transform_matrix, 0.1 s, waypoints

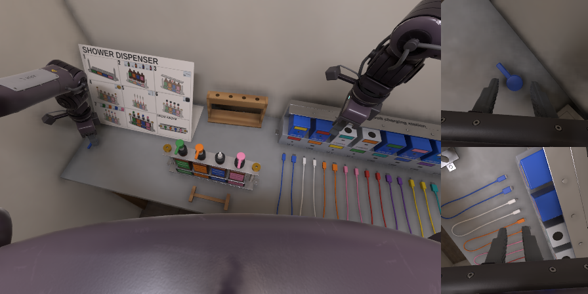R 430 -333 227, 0 0 -100, 84 -55 0, 22. L 525 495 31, -13 21 -97, 86 50 -1, 46. Base. Camera 122 -1 679, 48 -1 -88, -1 -100 0
right matrix: 0.547 0.837 -0.002 0.430 0.837 -0.547 0.001 -0.333 0.000 -0.002 -1.000 0.227; gripper: 0.022
left matrix: -0.487 0.864 -0.130 0.525 0.839 0.504 0.205 0.495 0.243 -0.010 -0.970 0.031; gripper: 0.046
base: 0.000 0.000 0.000

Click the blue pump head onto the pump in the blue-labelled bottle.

right matrix: 0.546 0.838 0.000 0.429 0.838 -0.546 0.001 -0.333 0.001 0.000 -1.000 0.227
left matrix: -0.483 0.867 -0.124 0.525 0.841 0.498 0.211 0.495 0.245 -0.003 -0.970 0.021
base: 0.001 0.001 0.000
